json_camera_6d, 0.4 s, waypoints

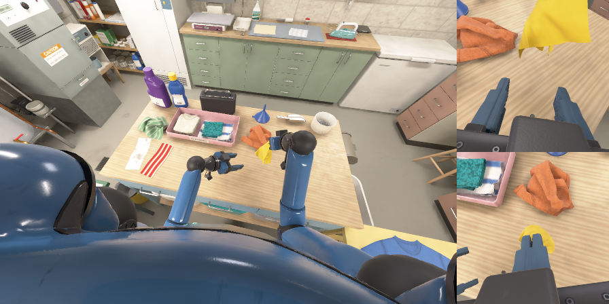R 197 -46 679, -11 -8 99, 98 -15 10, 2. L 43 45 752, 77 -3 64, 43 77 -48, 59. Base. Camera 850, 0 -53 -85
{"right": {"position": [0.197, -0.046, 0.679], "rotation": [-0.136, -0.986, -0.098, 0.984, -0.146, 0.097], "gripper": 0.002}, "left": {"position": [0.043, 0.045, 0.752], "rotation": [0.476, -0.638, -0.606, 0.426, 0.770, -0.475], "gripper": 0.059}, "base": [0.000, 0.000, 0.000]}

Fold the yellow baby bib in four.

{"right": {"position": [0.197, -0.045, 0.678], "rotation": [-0.136, -0.986, -0.098, 0.985, -0.145, 0.097], "gripper": 0.000}, "left": {"position": [0.063, 0.063, 0.733], "rotation": [0.401, -0.682, -0.611, 0.549, 0.713, -0.436], "gripper": 0.053}, "base": [0.000, 0.000, 0.000]}
